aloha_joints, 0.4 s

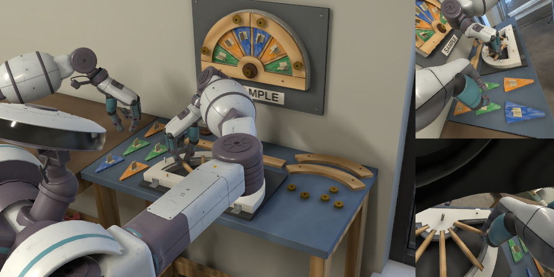R joints 130 -11 -89 53 132 -97 -96, 665 308 899, -4 2 -100, -96 29 4, 0, tips 21 44 153, 24 69 156, 8 55 80. L joints 99 96 -53 109 114 -66 -31, 599 523 949, 1 1 -100, -73 68 0, 5, tips 21 -40 153, 24 -76 155, 8 -54 93. Torso joints 267. Camera -110 -924 1755, 51 72 -48, 80 -60 -5
[1.733, 1.668, -0.920, 1.898, 1.983, -1.147, -0.547, 0.04, 0.021, -0.040, 0.153, 0.024, -0.076, 0.155, 0.008, -0.054, 0.093, 2.269, -0.184, -1.561, 0.930, 2.299, -1.697, -1.682, 0.00, 0.021, 0.044, 0.153, 0.024, 0.069, 0.156, 0.008, 0.055, 0.080, 0.267]

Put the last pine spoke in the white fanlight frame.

[1.733, 1.669, -0.920, 1.898, 1.983, -1.147, -0.547, 0.04, 0.021, -0.040, 0.153, 0.023, -0.076, 0.155, 0.008, -0.055, 0.093, 2.262, -0.186, -1.564, 0.928, 2.295, -1.700, -1.680, 0.00, 0.021, 0.051, 0.152, 0.025, 0.062, 0.154, 0.008, 0.055, 0.080, 0.267]
